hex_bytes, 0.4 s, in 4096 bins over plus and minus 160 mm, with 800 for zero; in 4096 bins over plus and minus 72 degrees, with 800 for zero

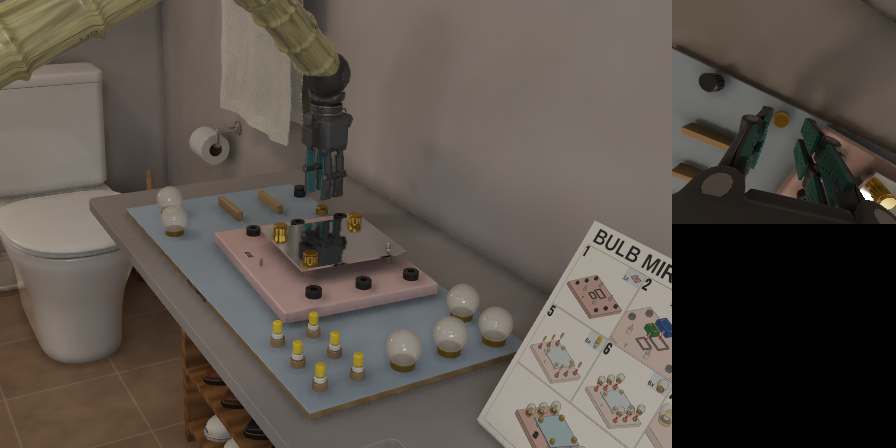R -3 577 1616, 0 100 0, 63 0 -78, 40. Camera 652, 1 38 93, 100 -4 0

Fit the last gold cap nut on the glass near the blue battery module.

8097CA8727FF8067A1A59
